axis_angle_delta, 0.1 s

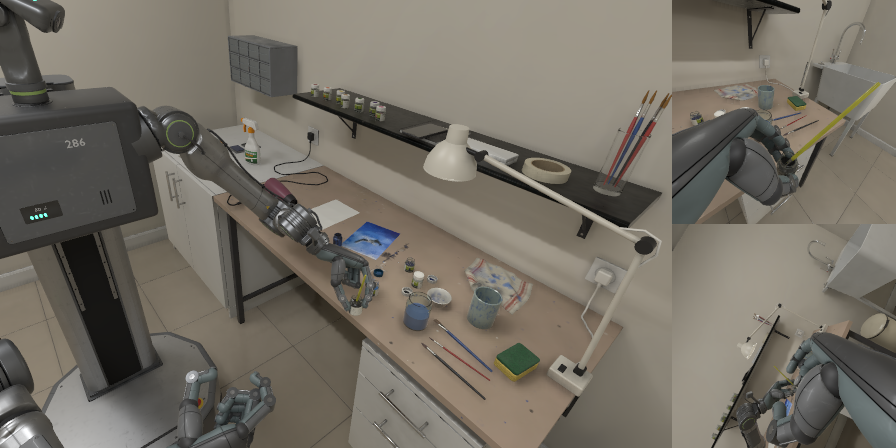R 693 104 273, -71 68 19, 69 72 -2, 31, tips 19 22 130, 19 90 131, 8 52 88, -12 48 78, -26 47 71. L 598 472 135, 60 -24 -76, -37 -93 1, 25, tips 18 -32 148, 28 -73 149, 7 -75 149, -12 -51 67, -26 -50 61. Camera 1072 -53 795, -63 58 -53, 65 76 6

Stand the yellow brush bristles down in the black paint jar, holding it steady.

right position: 0.0 0.0 0.0; rotation: 0.81 -0.58 0.11 0.1; gripper: 3.2; thumb: 0.0 0.0 0.0; index: 0.0 0.0 0.0; middle: 0.0 0.0 0.0; ring: 0.0 0.0 0.0; little: 0.0 0.0 0.0
left position: -1.0 5.4 -2.8; rotation: 0.06 0.02 1.00 7.5; gripper: 1.0; thumb: 0.1 -1.3 -0.3; index: -0.1 0.7 -0.2; middle: 0.0 0.6 -0.2; ring: 0.0 0.0 0.0; little: 0.0 0.0 0.0
